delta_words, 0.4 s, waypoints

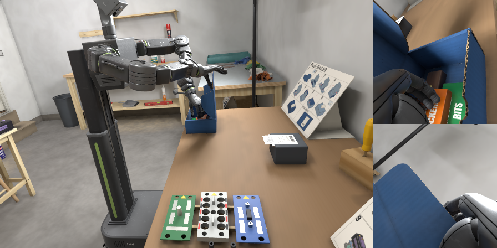R 131 252 1168, 55 81 21, 68 -58 45, 81, tips 13 -11 103, 18 89 104, 3 90 105, -11 90 102, -23 88 86. L 7 446 1214, -2 100 3, -57 -3 82, 40, tips 13 -13 104, 18 -66 105, 4 -66 105, -11 -67 102, -23 -68 92. Base. Camera 1360, -4 38 93, 100 10 0

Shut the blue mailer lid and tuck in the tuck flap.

R left 7 down 21 away 1 tipright 1t500500500i500500500m500500500l500500500 L left 1 down 8 away 2 tipaway 1 tipleft 1 open 3t500500500i499494500m500499501r500500500l500500500 B500500500
